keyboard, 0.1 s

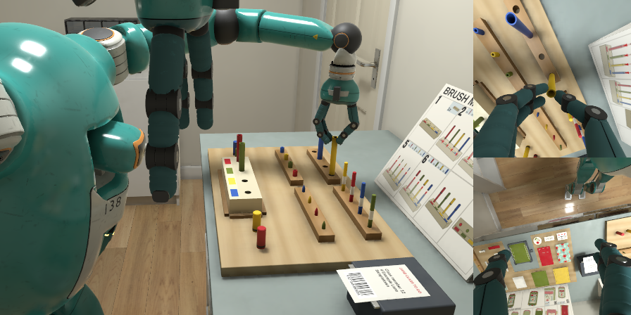R -43 120 336, 0 100 0, 4 0 100, 126, tips 0 -75 146, 12 74 147, -12 74 147. L 246 353 1018, 0 100 0, 91 0 -42, 10, tips 0 11 146, 12 -14 147, -12 -18 147. Base. Camera 493, 1 37 93, 100 -1 0

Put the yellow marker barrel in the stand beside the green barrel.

L> a10 r10 s5 x3
